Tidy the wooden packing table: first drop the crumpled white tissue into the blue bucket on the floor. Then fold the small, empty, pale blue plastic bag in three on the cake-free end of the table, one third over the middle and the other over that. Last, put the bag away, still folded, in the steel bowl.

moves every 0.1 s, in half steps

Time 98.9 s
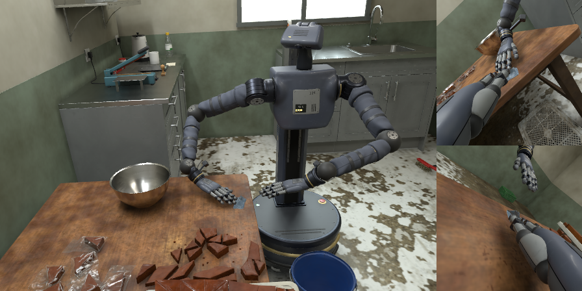C525 R491716563524595479578469446028t555604574i527644597m505649606r482645598l461622585e466638650 L563701541472596503595528486030t556396574i527357597m504346602r482355598l460377585e671646563

R492462502m500504497 L594482482
R492458502m500503497 L594482480500498500500
R494462501 L590484481502496500500
R496470503 L582486484
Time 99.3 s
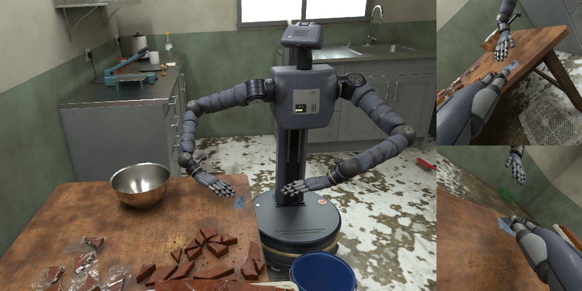C525 R489707564523595479578469446029t555604574i527644597m505651605r482645598l461622585e464632652 L584697537473596503595528488030t556396574i527357597m504346602r482355598l460377585e687643568

R498482500m500499500 L567488487
Rm500499500 L549492489500498500500
Rm500504495 L529496492
hold
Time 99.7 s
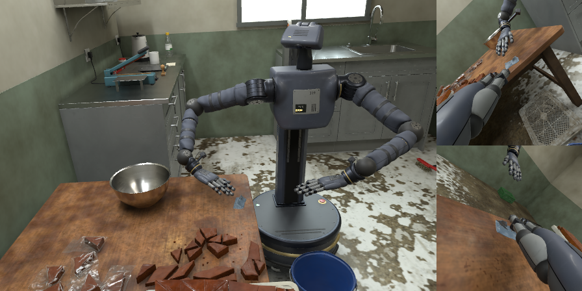C525 R489705564523595479578469446027t555604574i527644597m505648609r482645598l461622585e464631653 L595695534472596502596528490030t556396574i527357597m504346602r482355598l460377585e695642571

hold
hold
R502500500e502506502
R507498497500496500500e502508498
